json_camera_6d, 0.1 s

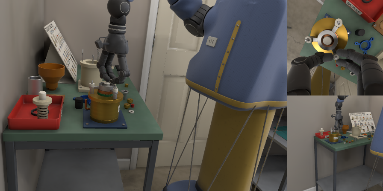R -113 -50 911, -12 94 33, -68 -32 66, 6, tips 0 -16 158, 15 13 159, -15 13 160. Camera 400, 13 -94 -33
{"arm": {"position": [-0.113, -0.050, 0.911], "rotation": [-0.725, 0.148, -0.672, -0.678, -0.322, 0.661], "gripper": 0.006, "thumb": [0.000, -0.016, 0.158], "index": [0.015, 0.013, 0.159], "middle": [-0.015, 0.013, 0.160]}}

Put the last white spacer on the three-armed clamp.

{"arm": {"position": [-0.114, -0.046, 0.911], "rotation": [-0.725, 0.146, -0.673, -0.678, -0.321, 0.661], "gripper": 0.005, "thumb": [0.000, -0.015, 0.157], "index": [0.015, 0.013, 0.159], "middle": [-0.015, 0.012, 0.160]}}
